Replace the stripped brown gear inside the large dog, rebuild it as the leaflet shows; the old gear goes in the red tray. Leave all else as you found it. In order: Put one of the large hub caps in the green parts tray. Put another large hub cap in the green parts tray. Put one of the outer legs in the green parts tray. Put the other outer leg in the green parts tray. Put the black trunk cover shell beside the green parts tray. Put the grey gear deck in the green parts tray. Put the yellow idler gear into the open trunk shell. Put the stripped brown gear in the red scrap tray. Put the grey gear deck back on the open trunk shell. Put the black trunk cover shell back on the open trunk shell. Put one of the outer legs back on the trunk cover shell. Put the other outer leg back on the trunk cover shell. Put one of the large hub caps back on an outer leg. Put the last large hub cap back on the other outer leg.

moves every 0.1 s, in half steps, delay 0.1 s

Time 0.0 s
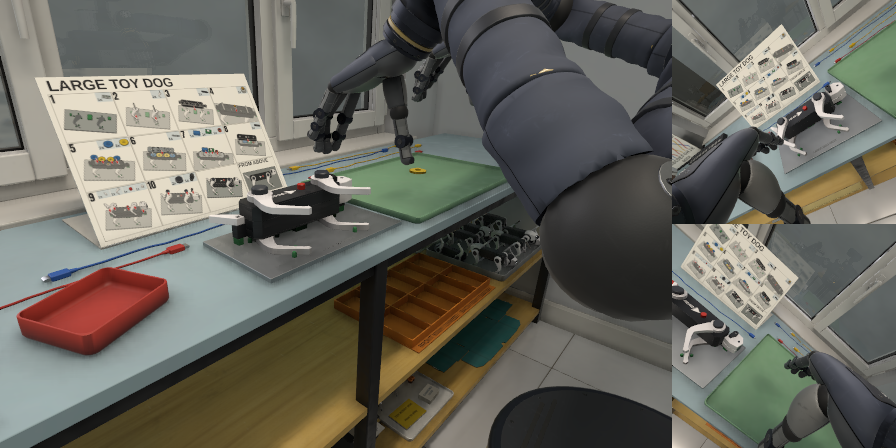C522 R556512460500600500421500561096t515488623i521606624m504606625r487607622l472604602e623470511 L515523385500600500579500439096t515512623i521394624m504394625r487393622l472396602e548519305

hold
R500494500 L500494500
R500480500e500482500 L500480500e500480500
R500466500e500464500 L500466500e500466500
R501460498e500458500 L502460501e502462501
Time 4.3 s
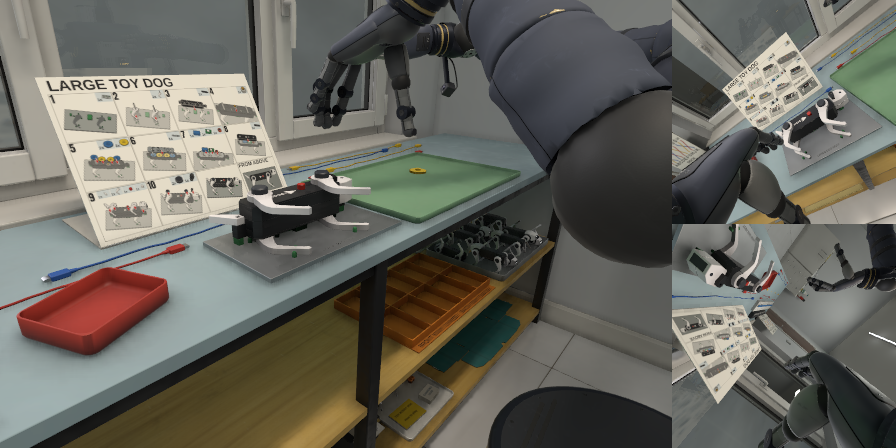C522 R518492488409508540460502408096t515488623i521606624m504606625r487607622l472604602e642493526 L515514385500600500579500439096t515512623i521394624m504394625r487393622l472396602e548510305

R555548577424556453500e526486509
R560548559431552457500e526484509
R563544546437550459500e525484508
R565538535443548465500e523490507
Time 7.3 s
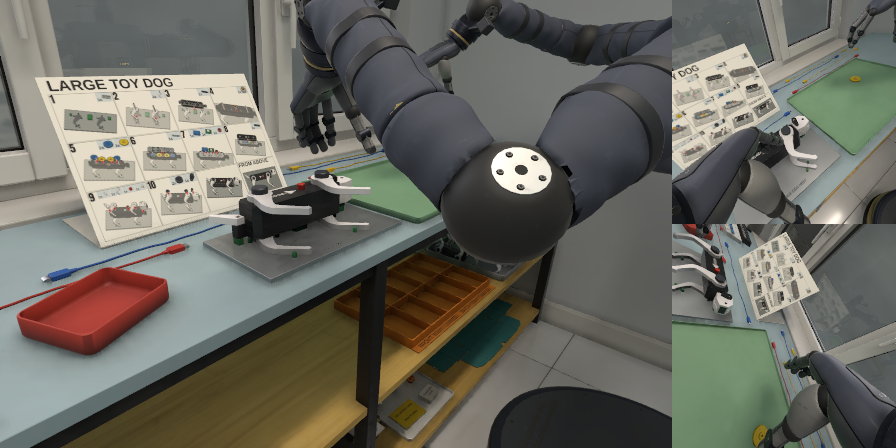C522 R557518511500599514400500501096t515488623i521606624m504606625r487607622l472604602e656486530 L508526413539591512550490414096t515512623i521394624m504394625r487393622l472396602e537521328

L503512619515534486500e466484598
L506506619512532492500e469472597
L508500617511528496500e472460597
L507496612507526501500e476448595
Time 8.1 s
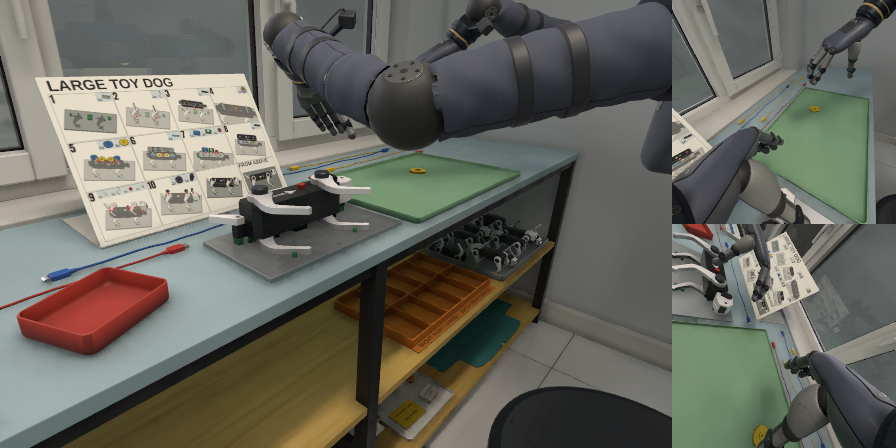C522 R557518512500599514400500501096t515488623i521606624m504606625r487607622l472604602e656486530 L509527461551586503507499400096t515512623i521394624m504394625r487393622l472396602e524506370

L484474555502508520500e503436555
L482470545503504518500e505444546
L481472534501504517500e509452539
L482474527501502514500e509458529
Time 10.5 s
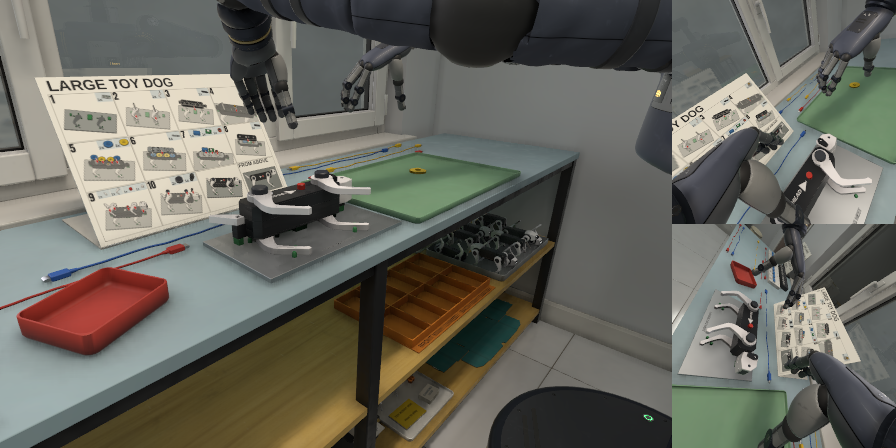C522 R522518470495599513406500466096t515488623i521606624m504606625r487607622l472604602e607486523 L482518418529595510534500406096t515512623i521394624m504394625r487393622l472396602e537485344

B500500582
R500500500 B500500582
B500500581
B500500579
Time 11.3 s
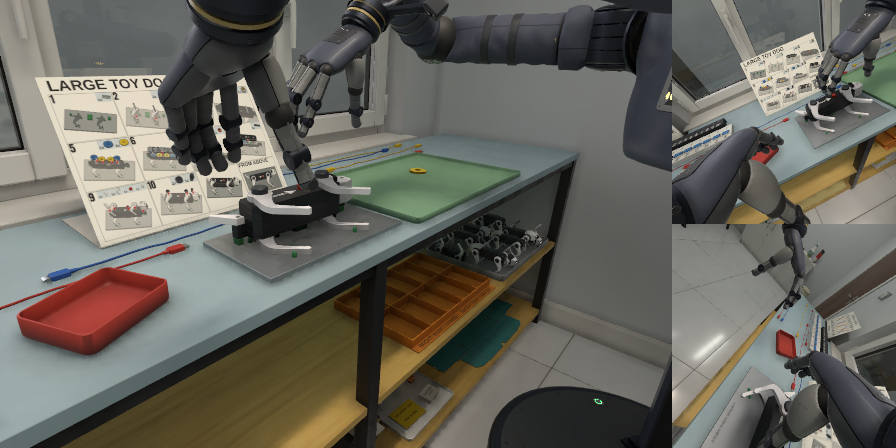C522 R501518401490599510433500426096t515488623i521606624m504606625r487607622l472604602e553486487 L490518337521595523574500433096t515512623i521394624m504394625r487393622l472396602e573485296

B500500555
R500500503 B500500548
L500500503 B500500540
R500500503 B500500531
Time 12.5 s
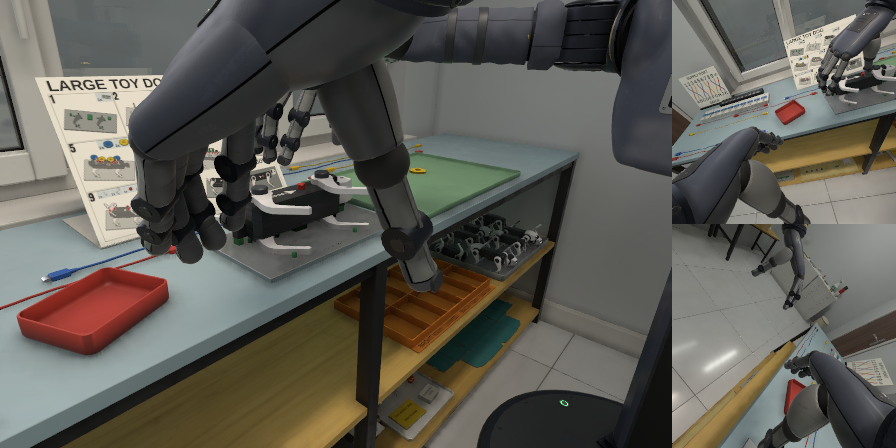C522 R495517361487599506452500412096t515488623i521606624m504606625r487607622l472604602e524486457 L499517296515595527588500452096t515512623i521394624m504394625r487393622l472396602e589485276

B522500500
B507500497
B500500488
B499500476
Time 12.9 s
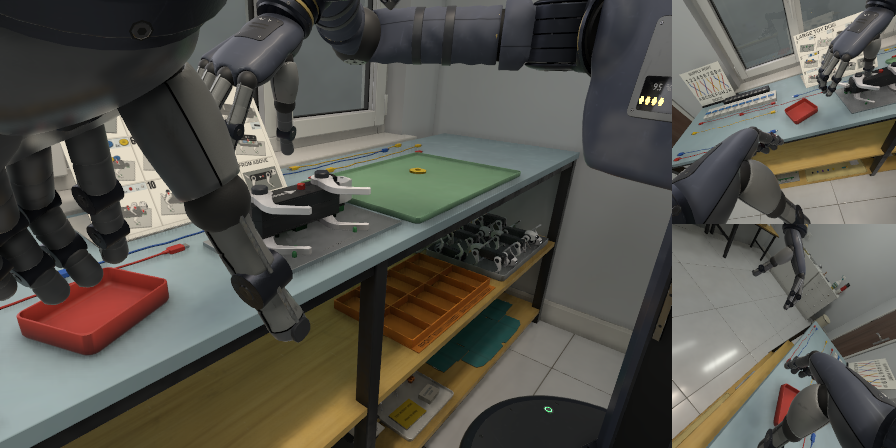C522 R483519356489599507452501412096t515488623i521606624m504606625r487607622l472604602e515486453 L487519291516595528588499452096t515512623i521394624m504394625r487393622l472396602e580485271

R503498505 L503496505 B499500464
L489508504 B500500453
B501500444
R500498503 L500500503 B500500436
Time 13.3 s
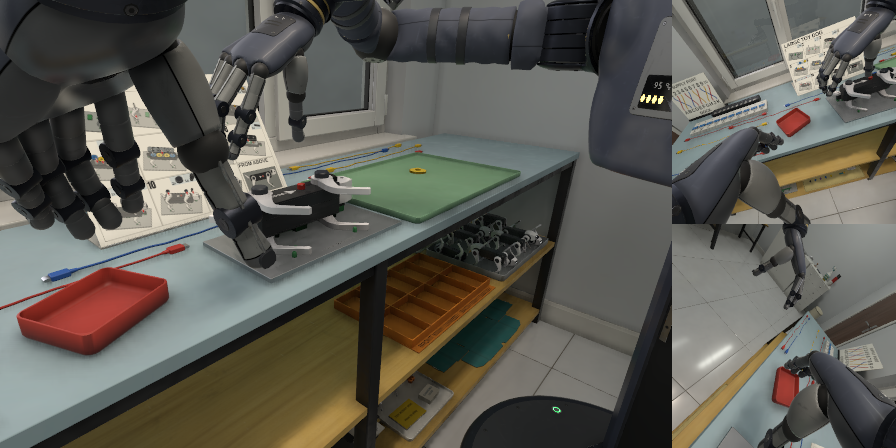C522 R483518372488599508444500417096t515488623i521606624m504606625r487607622l472604602e522486464 L481518307518595526583500444096t515512623i521394624m504394625r487393622l472396602e568485278

L505494504 B500500429
B500500425
R499502502 B500500423
L497502500500502500500 B500500423
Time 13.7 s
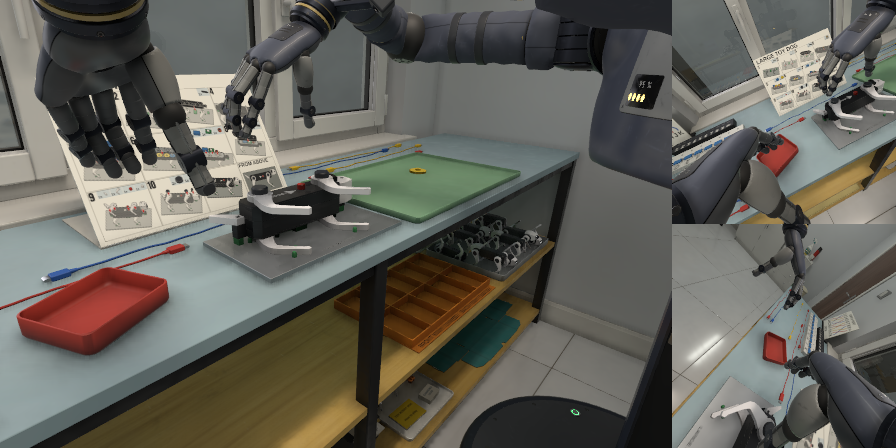C522 R484517404490599510428500431096t515488623i521606624m504606625r487607622l472604602e541486486 L468517341522595521569500428096t515512623i521394624m504394625r487393622l472396602e547485294

R503500500500502500500 B500500425
R503498500 B500500429
R501498498500500500500 B500500434
L500500497 B500500442
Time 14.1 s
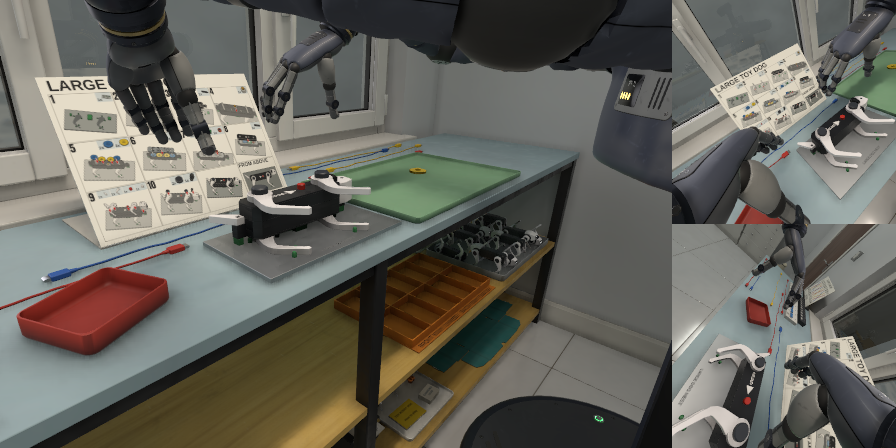C522 R492518437493599512414500450096t515488623i521606624m504606625r487607622l472604602e566486504 L461518379527595516550500414096t515512623i521394624m504394625r487393622l472396602e529485316

B500500451
L501500496 B500500462
R500500497 B500500474
R498500496 L500500497500498500500 B500500486
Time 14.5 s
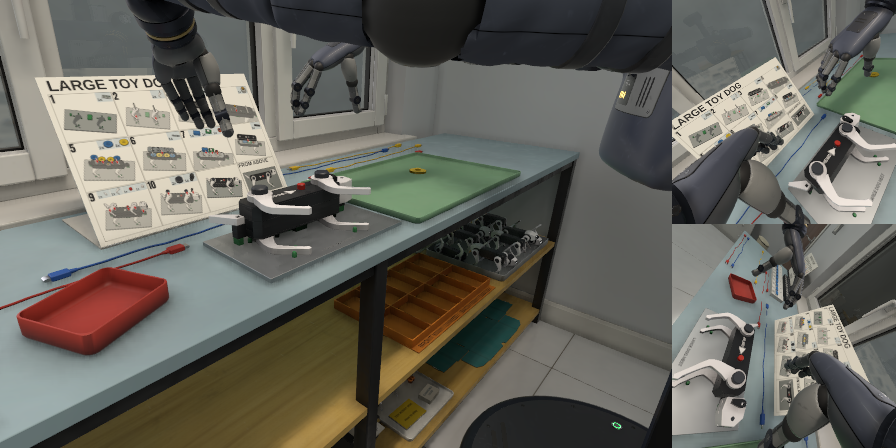C522 R501518458495599513407500463096t515488623i521606624m504606625r487607622l472604602e585486513 L462518405529595511537500407096t515512623i521394624m504394625r487393622l472396602e519485333

R497500495 L500500494
hold
hold
hold
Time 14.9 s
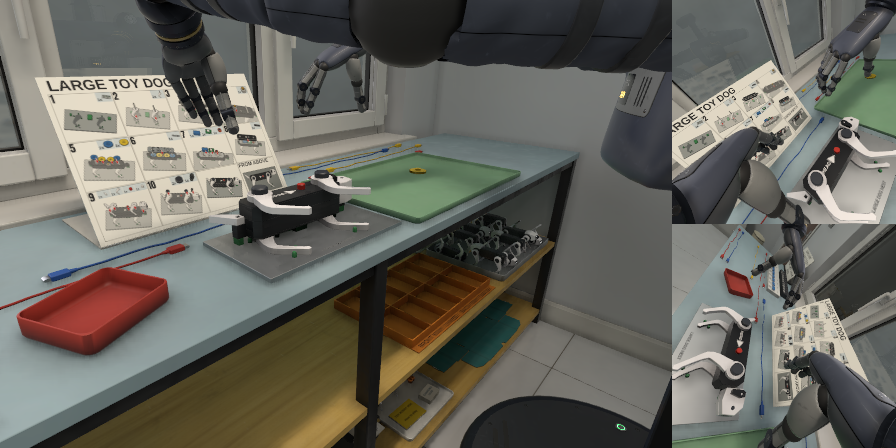C522 R502518460495599513406500465096t515488623i521606624m504606625r487607622l472604602e588486514 L463518409529595511535500406096t515512623i521394624m504394625r487393622l472396602e518485335

hold
Lt505497501i500497499m500499500
Lt534476501i501487494m500492499r500497499
Lt557446489i503478488m500478495r499488496l498496497
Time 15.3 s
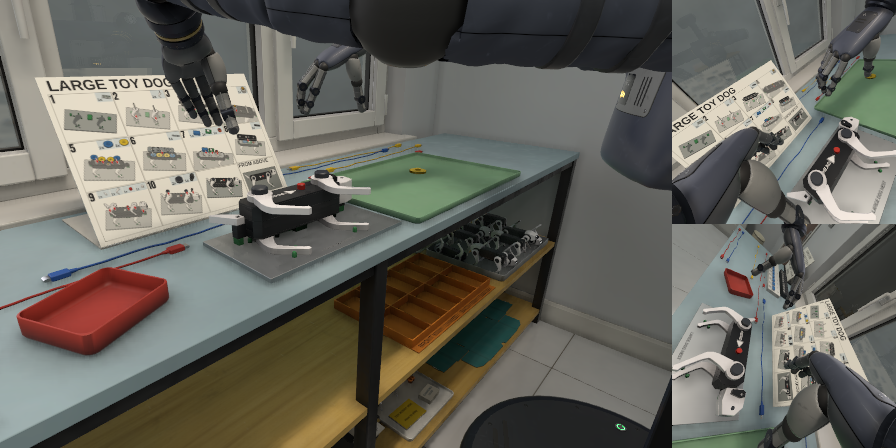C522 R502518461495599513406500465096t515488623i521606624m504606625r487607622l472604602e587486514 L463518409529595511535500406096t516511623i521394624m504394625r487393622l472396602e518485335

Lt552421469i505469477m500465486r497476488l494493495
Lt514413454i504475480m500469484r496473484l491487489
Lt484436462m500481487l491485486
Li501494494m500490491r498490492l494489489
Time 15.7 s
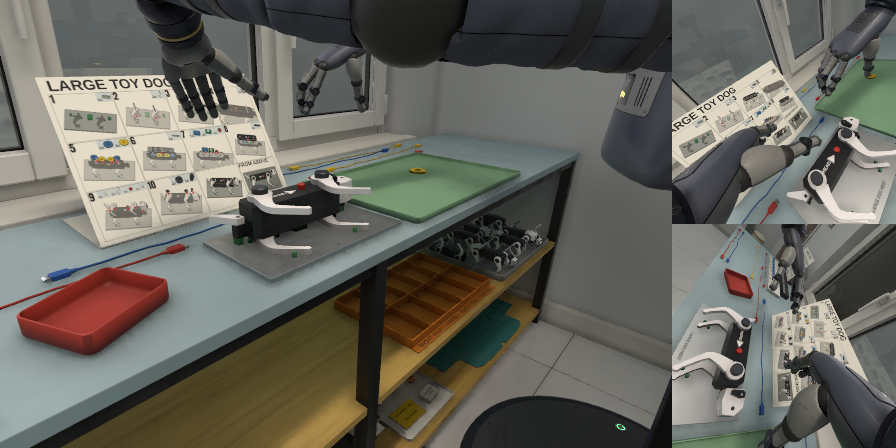C522 R502518460495599513406500465096t515488623i521606624m504606625r487607622l472604602e587486514 L463518409529595511535500406055t581431594i525364605m504359613r485370611l467391599e518485335

Lt490492497i501500499m501496496r499496496l497495494
Lt495502506i502507506m501523514r500508506l498498498
Lt492510513i502519515m501580516r503554519l502521512
Lt483516515i502523517m501605476r506595493l510563507
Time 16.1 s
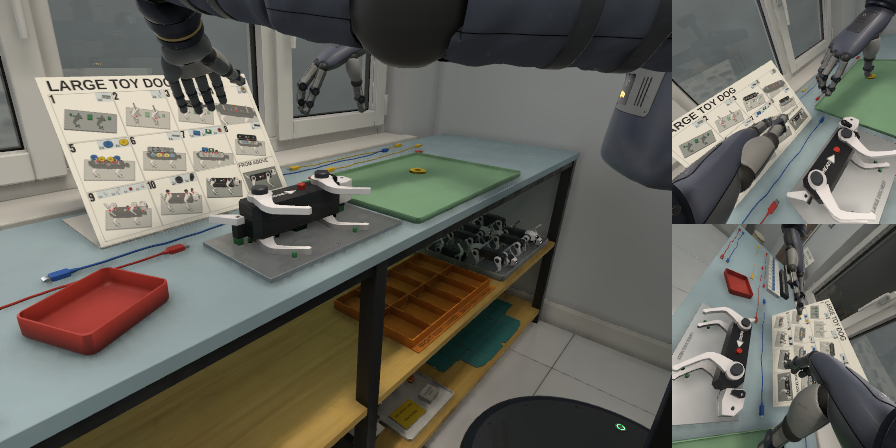C522 R502518460495599513406500465096t515488623i521606624m504606625r487607622l472604602e587486514 L463518409529595511535500406027t560400578i527361602m505355610r483362605l461382591e518485335

Lt477516512i502518512m501576441r506586452l516578475
Lt482512505r503544440l512552453
Lt490506501i500508504r501507463l507516458
Lt498503500m500500494l503500482
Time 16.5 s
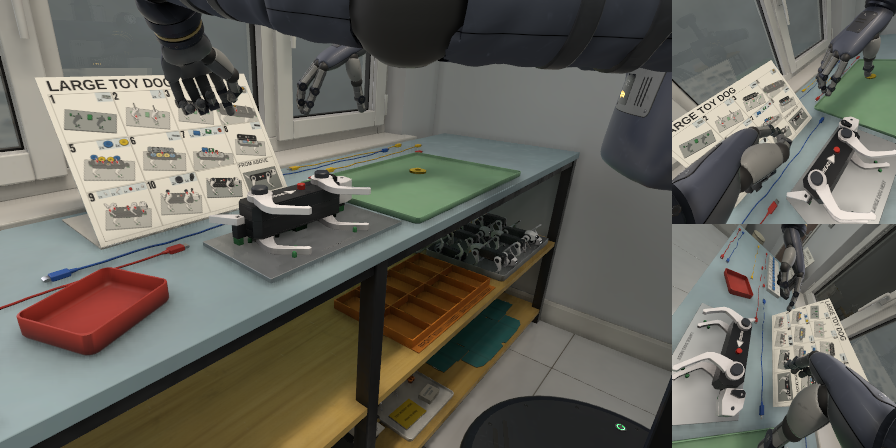C522 R502518460495599513406500465096t515488623i521606624m504606625r487607622l472604602e587486514 L463518409529595511535500406000t535418594i530384619m506460570r489464572l476463573e518485335

Lt500503501r500499496l501499495
Rm500499500 Lt500502500l501499498
Ri498500500m500485500r500492501l500498501 Ll500500499
Ri496500500m500453485r500462496l502480507
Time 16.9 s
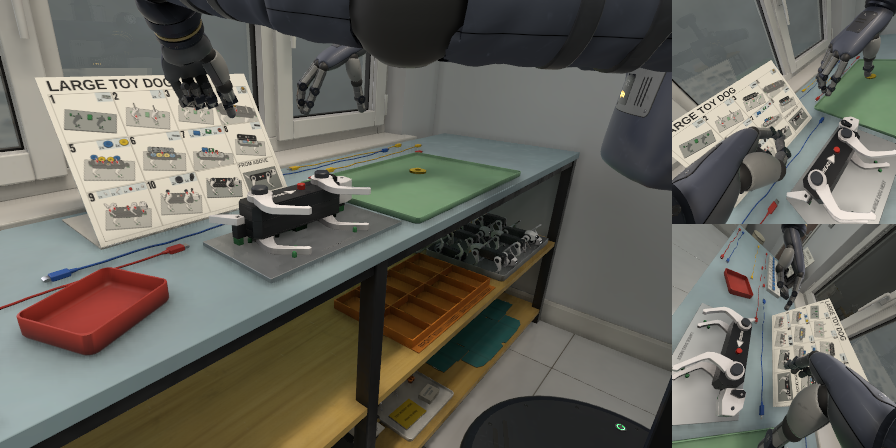C522 R502518460495599513406500465096t515488623i521606624m504606625r487607622l472604602e587486514 L463518409529595511535500406000t533421594i529390622m506460564r490462559l478462555e518485335

Ri495500500m501445465r502437471l505449498
Rm502460454r502448450l507439471
Ri498500500m502484465r502475452l505460452
Rr501496474l502487464
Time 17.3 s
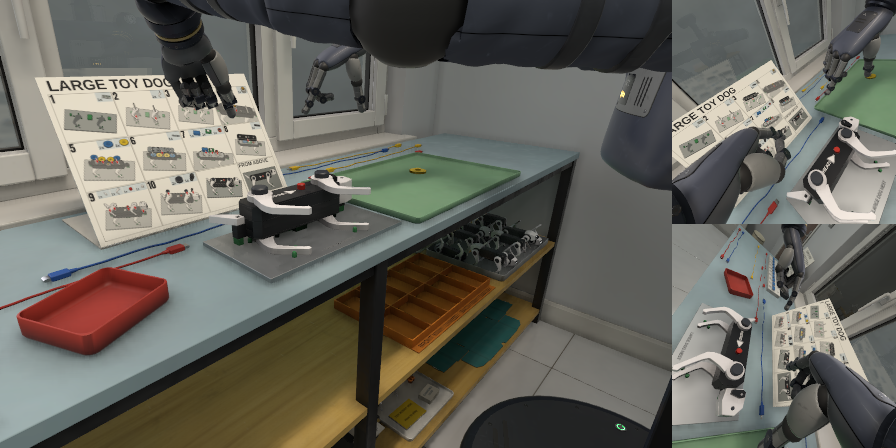C522 R502518460495599513406500465073t515488623i516604624m505548591r489544593l477551599e587486514 L463518409529595511535500406000t533422594i529390622m506460564r490462559l478463555e518485335

Rl500500483
hold
R498504496500498500500t500508501i500492501r500500499l500501497 L507502501
R496510489498496499500t500512502i500489502 L519506503500500506500
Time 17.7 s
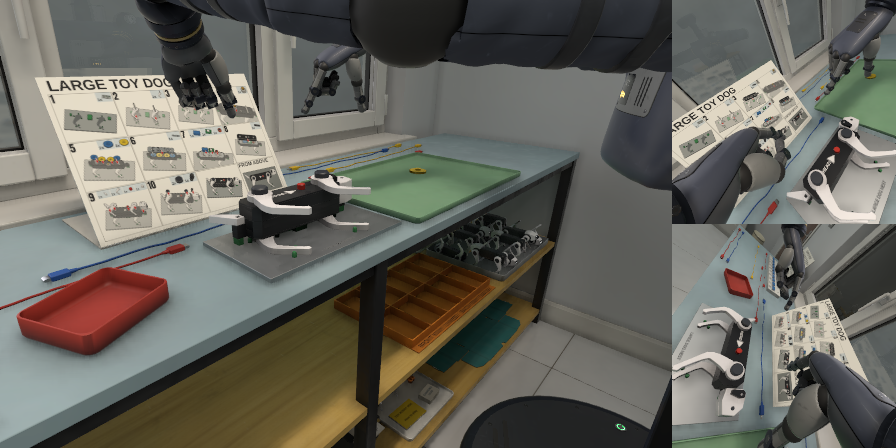C522 R502518460495599513406500465072t515488623i515606624m506544575r490540567l478538561e587486514 L463518409529595511535500406000t533422594i529390622m506460564r490462559l478463555e518485335

R494522476494492498500t500513501i500488501 L537516506501500511500
R487536463493488496500t500511497i500487492 L560524510501502514500
R484548452491484495500t500510491i500489489 L582532512503502518500
R483554446488480495500t500512483i500489483 L598538515502502523500
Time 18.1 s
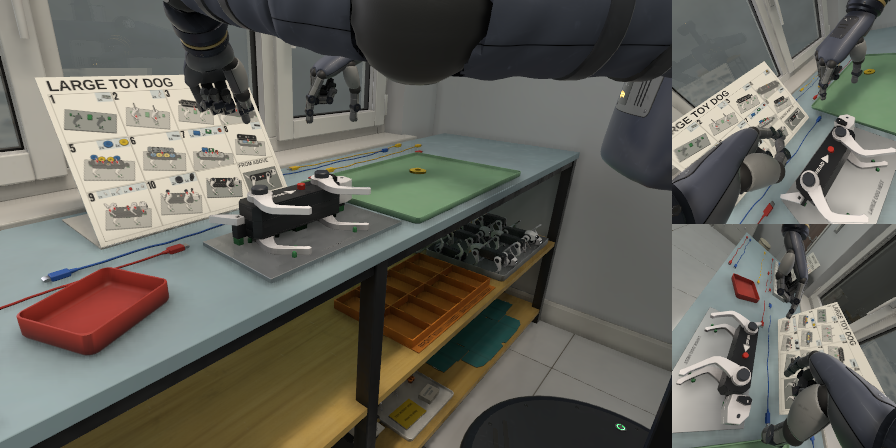C522 R501522456496599509408500460048t515503624i515589624m506544575r490540566l478539560e585488512 L471521410522597511535502406000t533422594i529390622m506460564r490462559l478463555e519488325

R483550449488482495500t501509485i501490489 L605540519503502524500e515508436
R487540460491486498500t501511490i501490494 L604536520505502522500
R491532474494490498500t499506499i500496500m500500499r500501499 L590532514504502520500
R496528483496492499500t499501499i500498500m500499500 L569528512501502517500
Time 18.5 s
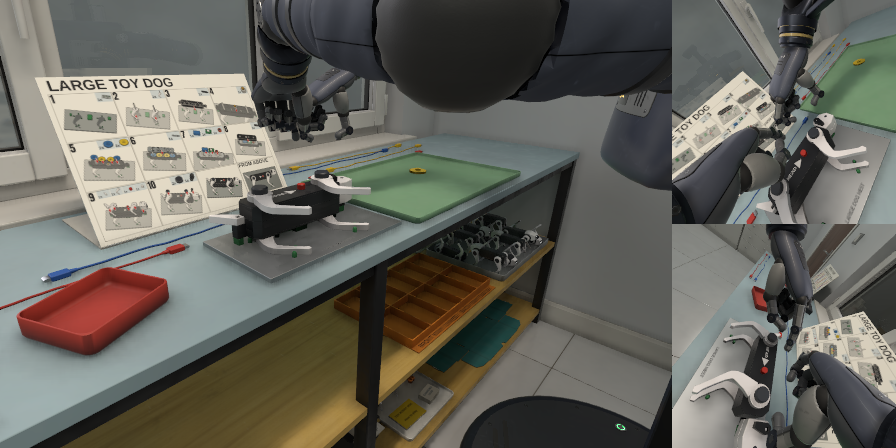C522 R498533445499600502414500448027t516517607i516574608m506544575r490540566l478539560e579495507 L491529414505599512533510406000t533422594i529390622m506460564r490462559l478463555e522491311

R495524490t500502499i501497499l501500500 L548530509501502511500
R498520496t501511496i502487495m500500498r500500498l501500498 L532536506500502506500
R500514500t501502500i500499500m500501500r500500501l501500500 L521544503
Rt501507499i501495499m500500498r500500499l500500499 L510546501
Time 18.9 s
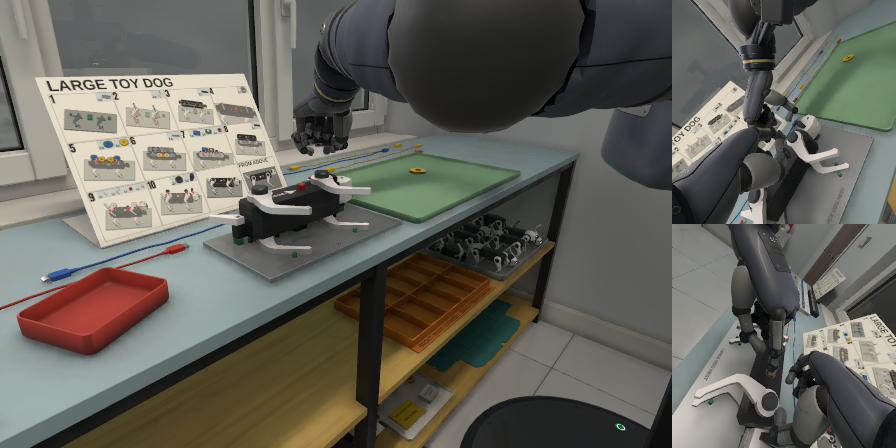C522 R497539442500600500416500445018t516523606i517568606m506543574r490541565l479539559e578498506 L502536417496599513531514406000t533422594i529390622m506460564r490462559l478463555e524493308

R500502500t500496501i499507502m500500501r500500501l500500501 L502540501
L500528500e500506503
Rt500496501i499505501 L500516500
hold
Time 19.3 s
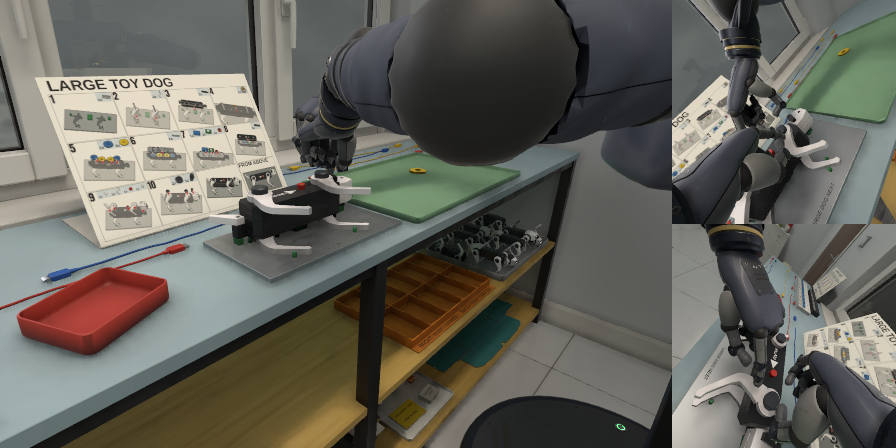C522 R497539442500600500416500445018t517524606i517570607m506544574r490540565l479539559e579498506 L503545417496599513530514406000t533422594i529390622m506460564r490462559l478463555e524497308

hold
hold
R500510500
R500522500
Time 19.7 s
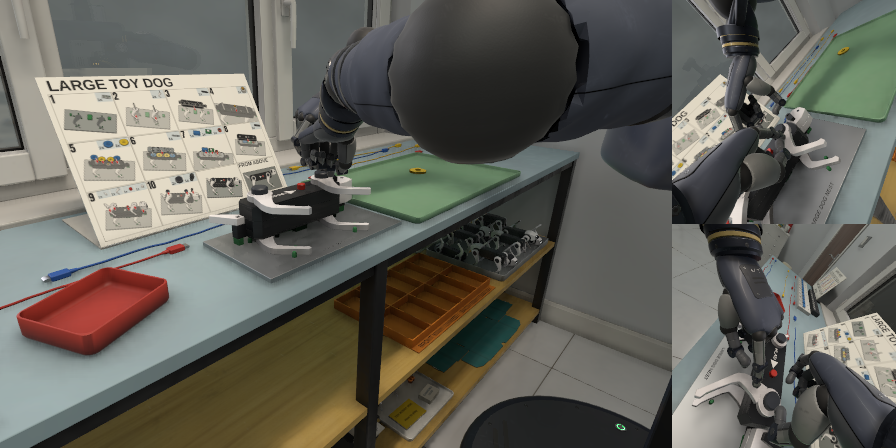C522 R497540442500600500416500445020t517523607i517571607m506544574r490540566l479539559e579498506 L503545417496599513530514406000t533422594i529390622m506460564r490462559l478463555e524497308

R502534501
R500538503e503512500
R499532502e503508500
R500520500
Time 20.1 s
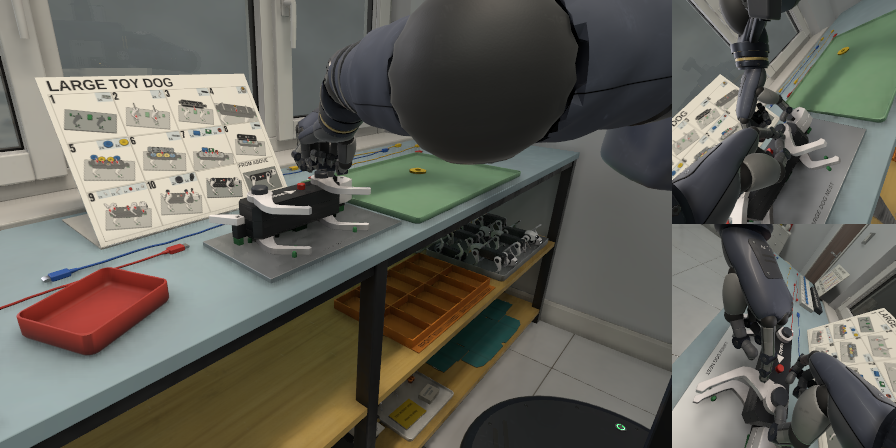C522 R497547442500600500416500445020t517523607i517571607m506544574r490540566l479539559e579501506 L503545417496599513530514406000t533422594i529390622m506460564r490462559l478463555e524497308

R501510498
hold
hold
Rt500504500i500496500
Rt501512500i502488501
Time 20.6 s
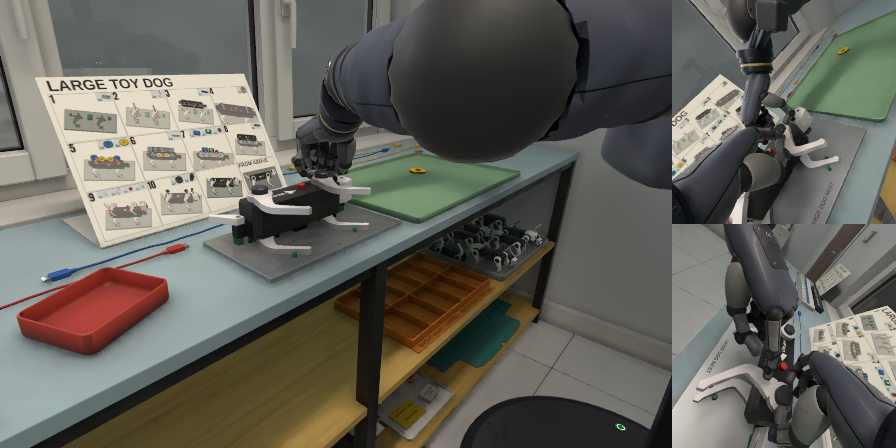C522 R497549442500600500416500445020t517523607i517571607m506544574r490540566l479539559e579502505 L503545417496599513530514406000t533422594i529390622m506460564r490462559l478463555e524497308

Rt500504499i500497499
Rt501508496i501494496m500500497r500500497l500500498
Rt501513493i502489492
Rt502515494i503487494m500500497r500500497l501500497
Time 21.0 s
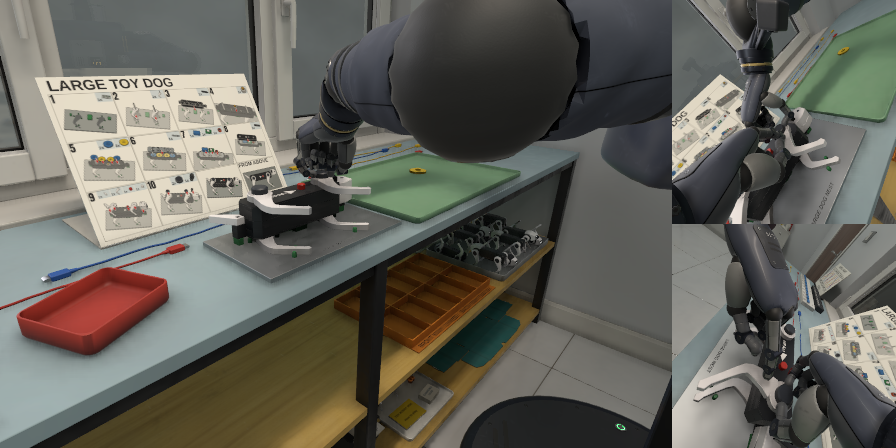C522 R497549442500600500416500445012t517528606i518566607m506544572r490540564l479539558e579502505 L503545417496599513530514406000t533422594i529390622m506460564r490462559l478463555e524497308

Rt502516494i503486494m500500497r500500497
Rt502517494i502485494m500500497l501501498 L500506500
Rt502517493i502485493m500500497r500500497l501501498 L500512500
Rt502517492m500500497l500500498 L500518500
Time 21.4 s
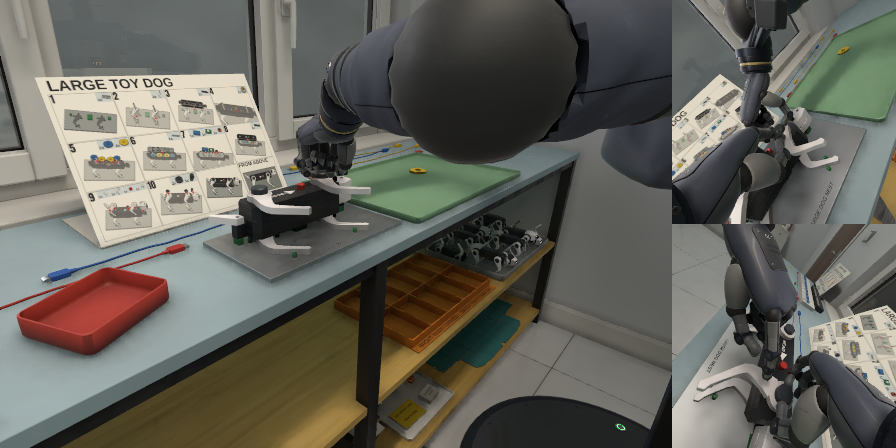C522 R497549442500600500416500446011t517528607i517565607m506544568r490540561l479540555e579502505 L503546417496599513530514406000t533422594i529390622m506460564r490462559l478463555e524497308

Rm500500497r500501497l500500498 L498518499
L498516499
Rm500500497r500501498l500501498 L498514499i500499499
hold
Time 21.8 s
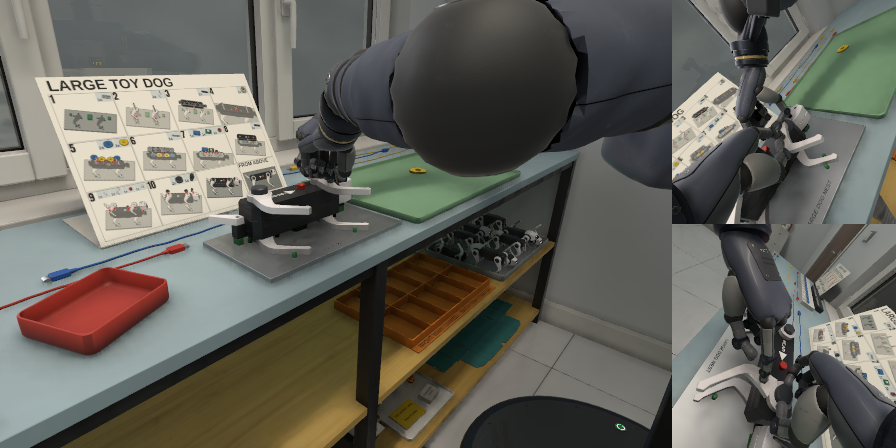C522 R497548442500600500416500446011t517529606i519566607m506544565r490541558l479540553e579502505 L503549417496599514530515406000t533422594i530389621m506460564r490462559l478463555e524499308

Rm500501498r499501498 L498510499i499501500
Li499502501
Rr500501499l500501499
L500508500i498503501
R499496502 L500512500
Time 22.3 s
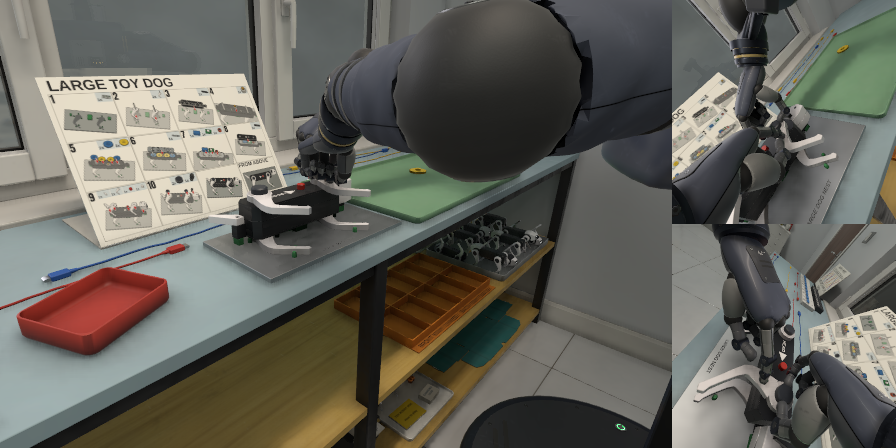C522 R497548442500600500416500445011t517529606i519566607m506545563r490542556l478541551e579502505 L503549417495599515530515406000t533422594i530388620m506460564r490462559l478463555e524499308

R499492502 L500516500i498504502
R498486499 L498516499
R499484502
R497480503 L499514502i498505502
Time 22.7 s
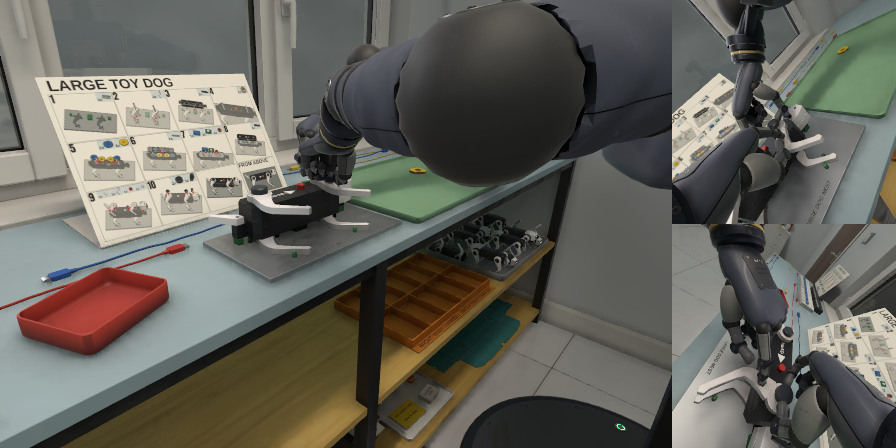C522 R497546442500600500416500445011t517529606i519566607m506545563r490542556l478542551e579501505 L503550417495599516530517406000t533422594i529388620m506460564r490462559l478463555e525500308

R497474503
R499472502 Li498506502
R499478502
R499488502
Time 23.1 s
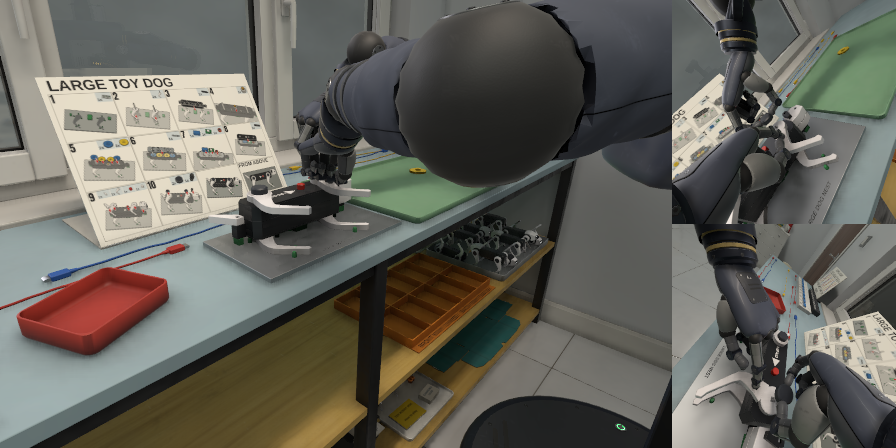C522 R497540442499600500416500445011t517529606i519566607m506545563r490542556l478542551e579499506 L503549417495599516530517406000t533422594i529389621m506460564r490462559l478463555e525500308

hold
Li499506503
R497502500 L497516497
hold
R497502500 L498516499
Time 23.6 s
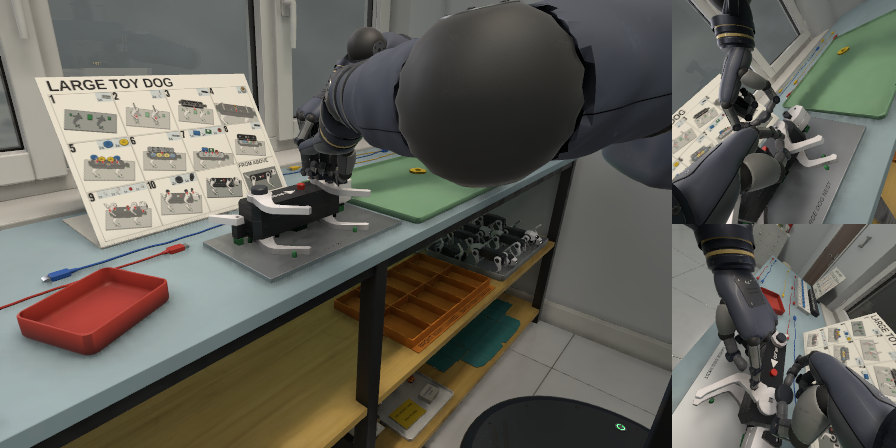C522 R497539442500600500416500445011t517529606i519566607m506545563r490542556l478542551e579498506 L503549417495599516530517406000t533422594i529389621m506460564r490462559l478463555e525500308

Li498505502
R496504502t504517492r499501500
hold
hold
hold
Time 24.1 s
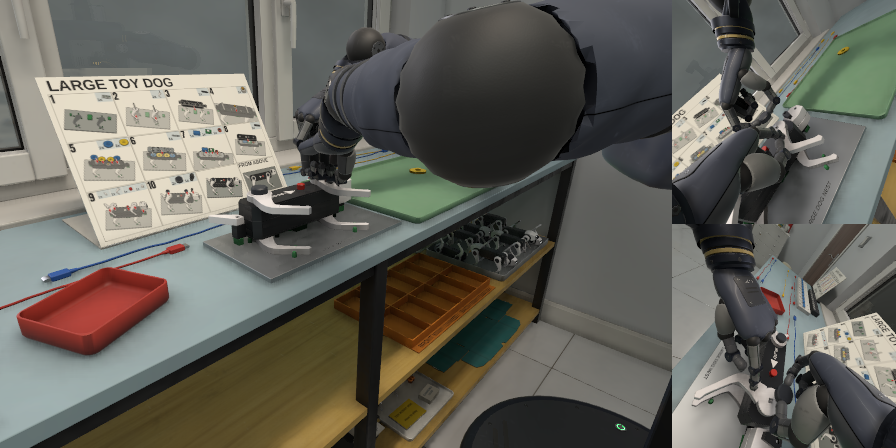C522 R497540442500600500416500445011t518529607i519566607m506545563r490543556l478542551e579498506 L503549417495599516530517406000t533422594i529389621m506460564r490462559l478463555e525500308

R506502511498504499500t502515493i501487494 L498502499
R517504520498508499500t502513494i501489495 L498486499
R537506534500516500500t502512495i501490496 L495458496i499505501
R555508547500522500500t501511495i501491496 L492432491i499505501
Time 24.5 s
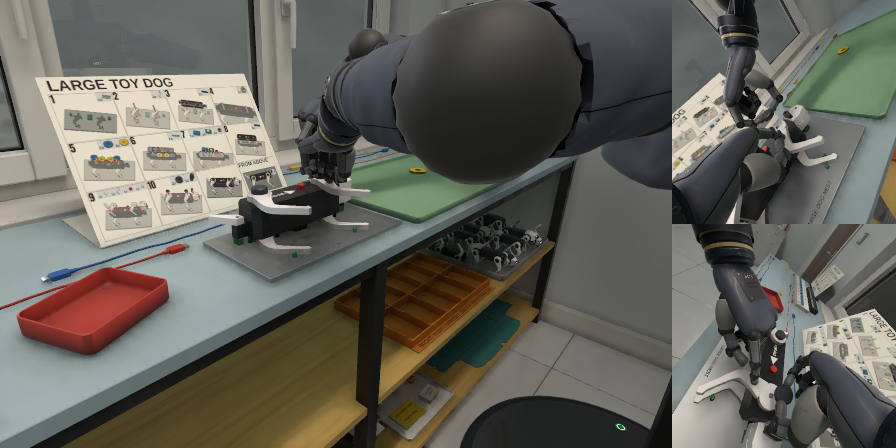C522 R498540444500600499415500448012t518528607i518566607m506545563r490543556l478542551e581499507 L503548417496599515530515406000t533422594i528391622m506460564r490462559l478463555e524499308

R568514556500528500500t501510495 L477434475i501498499
R571522561500530500500i501492497e580496545 L460456455i501496499
R570532560501530498500t500509496 L440478435
R564540555501530498500 L428492425i501498499
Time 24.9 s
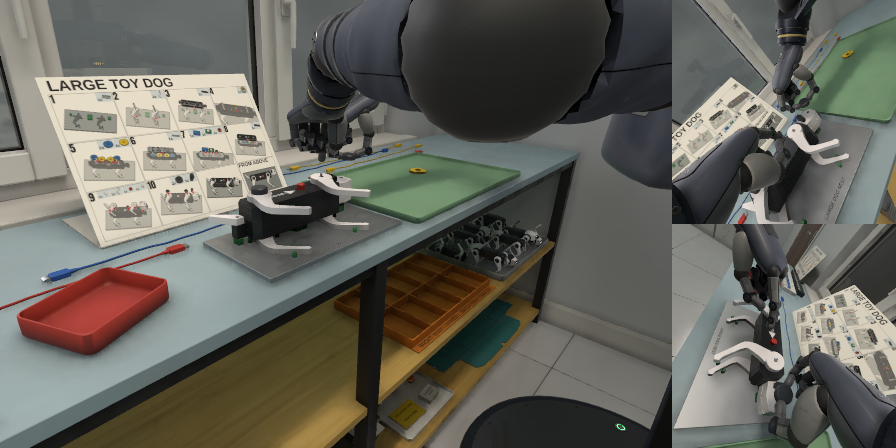C522 R512543456500600499406499466012t519528606i517566607m506545563r490543556l478542551e596499517 L498536411496599513530514406000t533422594i528392622m506460564r490462559l478463555e525493304

R558550550500528497500 L426498423e520498459
R552556544498526499500 L432502429e515498471
R539552534500522500500 L449518446e511506481
R526544522501518498500 L466534463
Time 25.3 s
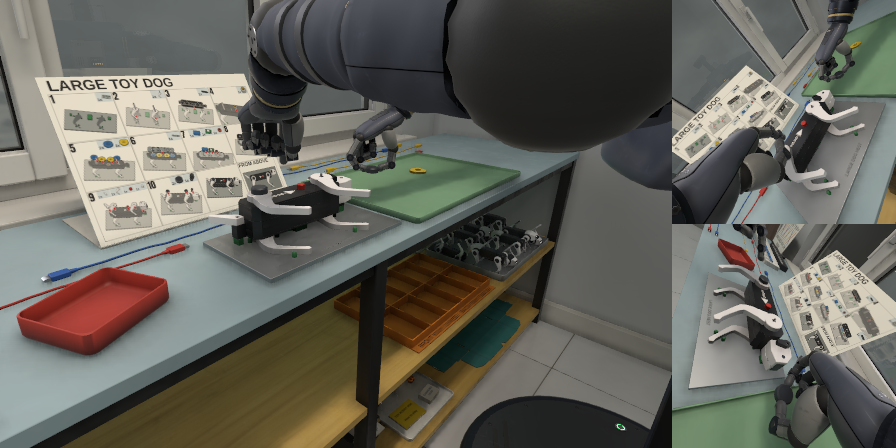C522 R524553468500600499401500487012t519528606i517566608m506545563r490543556l478542551e611501523 L483535395496599513530514406000t533422594i529390621m506460564r490462559l478463555e529493296

R515542513501510498500 L483544480
R509546508 L492544493
R506548505 L500534500
R502544501 L502520501
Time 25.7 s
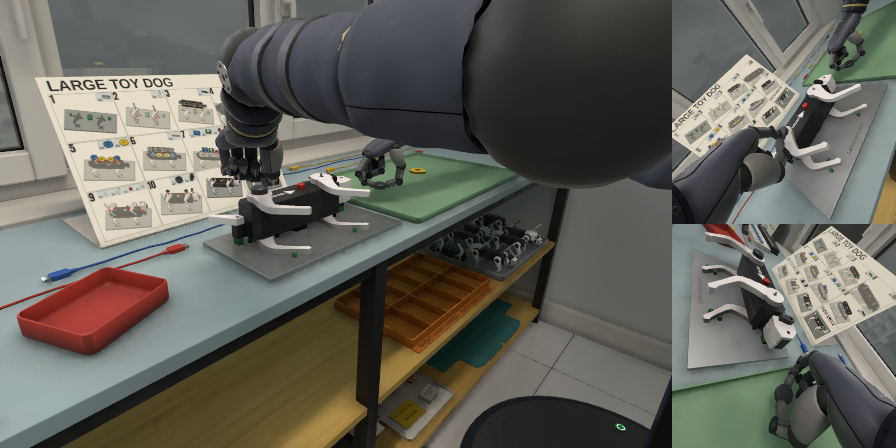C522 R528563471501600500400501495012t519528606i517566608m506545563r490543556l478542551e615504523 L478543390496599513530514406000t533422594i529390621m506460564r490462559l478463555e530496295

R500532500 L500508500
R500520500t500506497i501494498
R500510500t500502499i500498499
Rt500499500i500501500 L502500501
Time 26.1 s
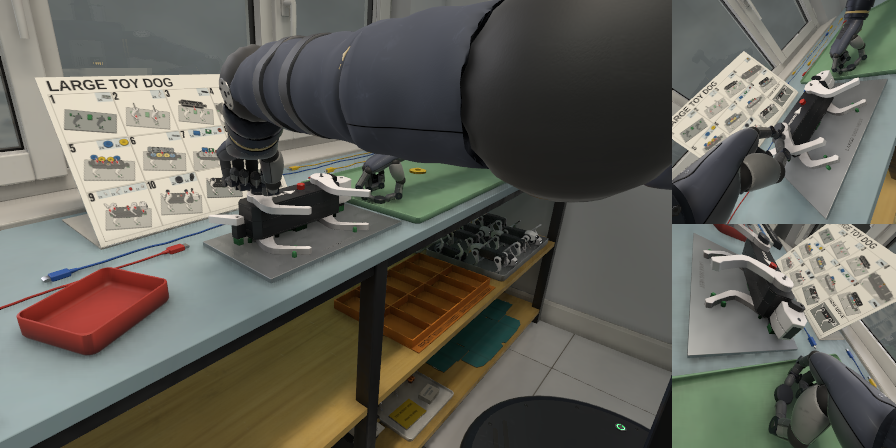C522 R528571472501600500400501495012t519528606i517566608m506545563r490543556l478542551e615506522 L478546390496599513530514406000t533422594i529390621m506460564r490462559l478463555e530498295

Rt500498500i500502500
Rt500496501i500503500
Rt500495501i500504500
Rt499496500i499504500
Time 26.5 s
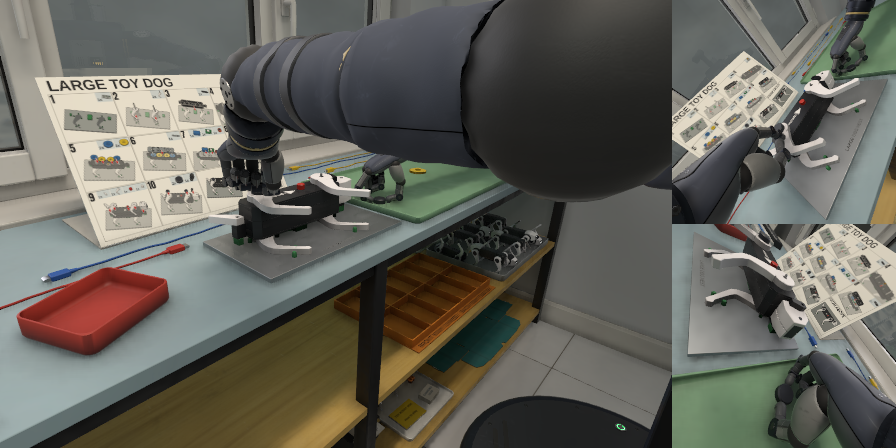C522 R528571471501600500400501495015t518526606i517568608m506545563r490543556l478542551e615507522 L479546390496599513530514406000t533422594i529390621m506460564r490462559l478463555e530498295

hold
Ri499502500
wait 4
R501498498
hold
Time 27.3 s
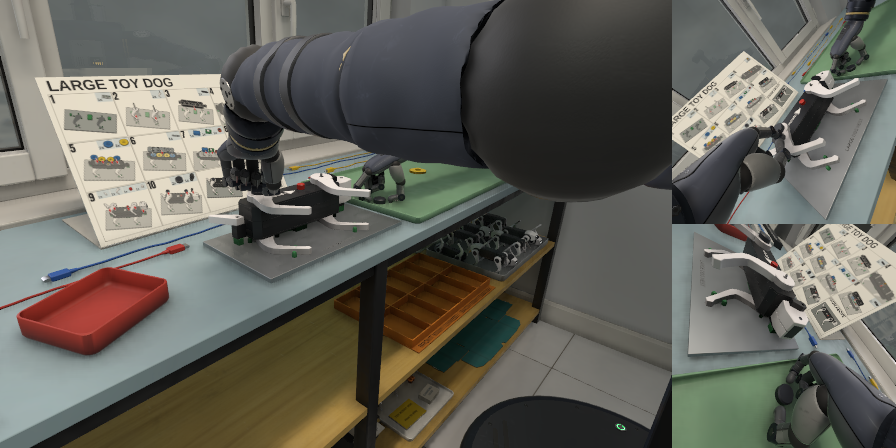C522 R529571471501600500400501495021t518522606i517572607m506545563r490543556l478542551e615507522 L479546390496599513530514406000t533422594i529390621m506460564r490462559l478463555e530498295

Ri500499500m500500502r500499501l500499501
Rm500499506r500500503l500500503
Rr500498506l500499503
R500498500t499500500m500500506r500499503l501498506
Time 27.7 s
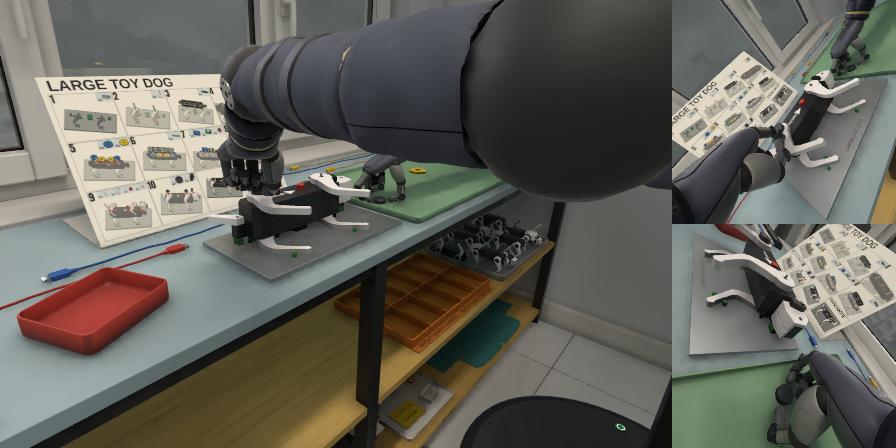C522 R529571471501600500400501495021t517522606i517572607m506544565r490542557l478541552e615507522 L479546390496599513530514406000t533422594i529390621m506460564r490462559l478463555e530498295

R500488500m500500506r501497504l501499503
R500472500r500498504l500500503
R498448499r500499503l500500502
R495424496m500500501r500500502
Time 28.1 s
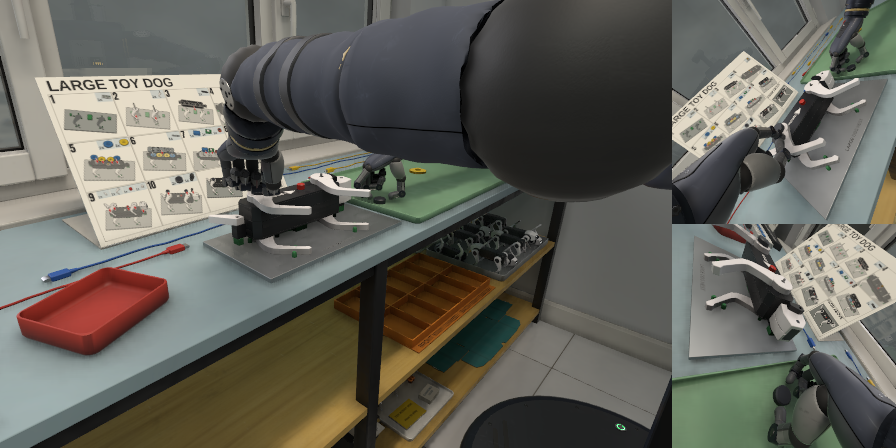C522 R529568471501600500400501495020t517522606i517571607m506544573r490539563l478540557e615506522 L479546390496599513530514406000t533422594i529390621m506460564r490462559l478463555e530498295

R485410484500492500500r500501501e479464503
R471406472500486500500r500501501l501500501
R456416459500484500500
R445428447500484500500r500500501l501499501
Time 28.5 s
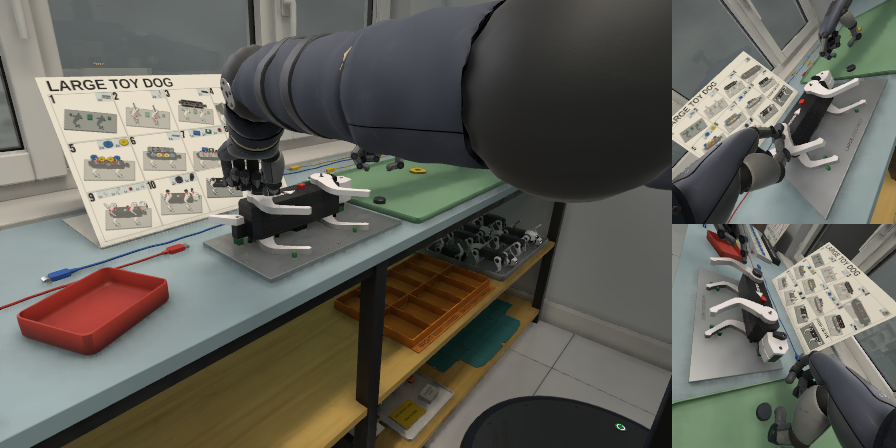C522 R525550468500600500401500490020t517522606i517571607m506544574r490540565l478540559e611499523 L479546390496599513530514406000t533422594i529390621m506460564r490462559l478463555e530498295

R434446438500480500500
R430464432500476500500
R425480428500478500500
R422492425500480500500e412498446
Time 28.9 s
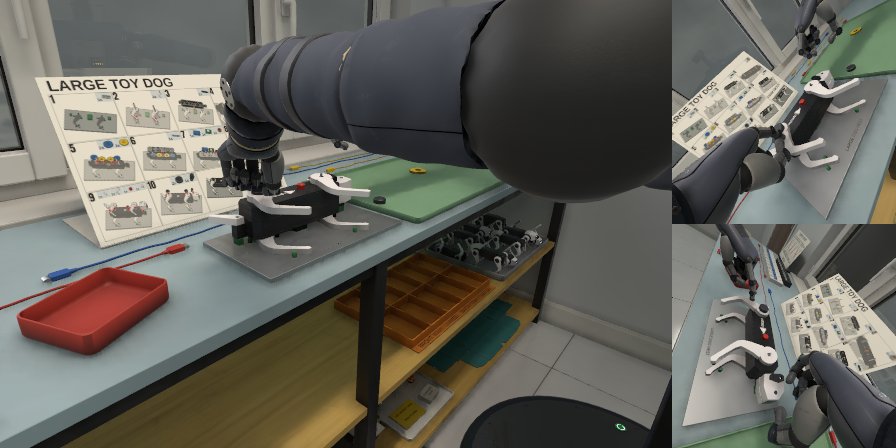C522 R512538455501600500403501475020t517522606i517571607m506544574r490540566l479539560e594497516 L479546390496599513530514406000t533422594i529390621m506460564r490462559l478463555e530498295

R422498425499482502500e416494441
R422500425499484502500
R423502426500484500500
R422500425500484503500
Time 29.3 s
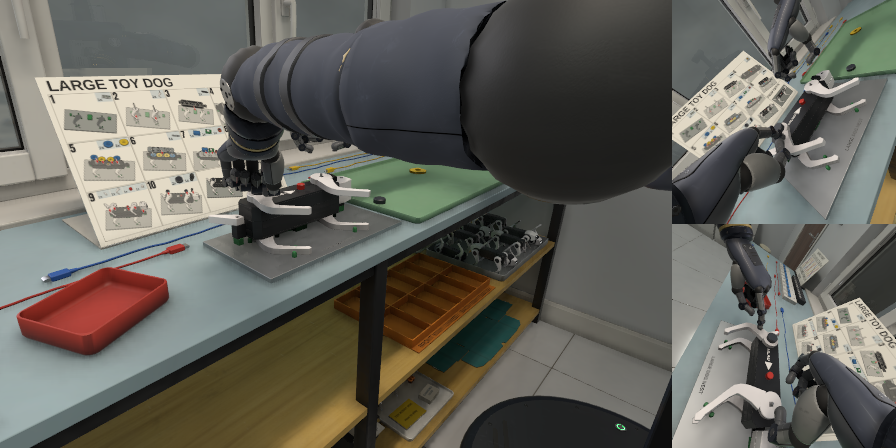C522 R495537438501600500408501462020t517522606i517571607m506544574r490540566l479539560e575496503 L479546390496599513530514406000t533422594i529390621m506460564r490462559l478463555e530498295

R424500429500484503500
R430500434500486503500
R442500445500488503500
R457502458499490502500 L500500500
